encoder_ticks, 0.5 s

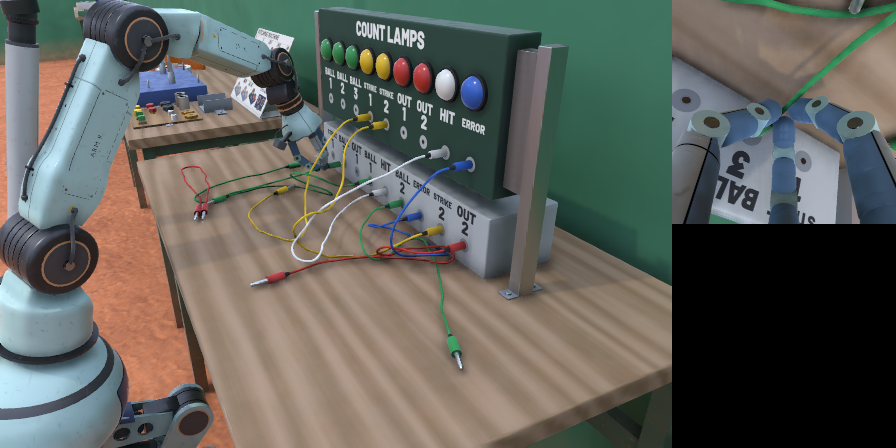R joints -28 13 88 -25 48 -55, 565 214 46, 40 -3 -92, -7 100 -6, 5, tips 0 -11 147, 10 6 147, -7 4 147. Torso joints 18. Base. Camera 113 -923 473, 35 83 -43, 91 -41 -3
1727,2195,3054,1764,2593,1425,5,0,-11,147,10,6,147,-7,4,147,18,0,0,2048

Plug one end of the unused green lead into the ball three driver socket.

1743,2235,2990,1783,2609,1392,0,0,-11,147,1,1,146,-6,4,146,18,0,0,2048
